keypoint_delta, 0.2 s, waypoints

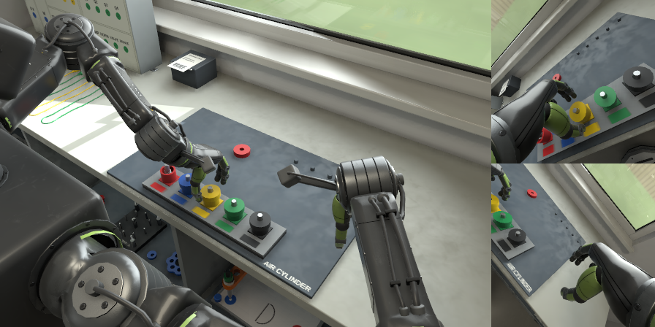R 157 552 473, -1 100 -1, 30 1 96, 58, tips 15 10 124, 24 83 125, 6 83 125, -10 40 66, -21 40 59. L -97 637 666, 0 100 0, -59 0 -80, 58, tips 15 -10 124, 24 -83 125, 6 -83 125, -10 -40 66, -21 -39 59. Base. Camera 709, -2 65 76, 100 2 0

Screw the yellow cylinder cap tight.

R499499500501500506500499497t499499500i500500500m500501500r500500500l500500500 L502508500533499480463500518t500500500i500500500m500500500r500500500l500500500 B500500500
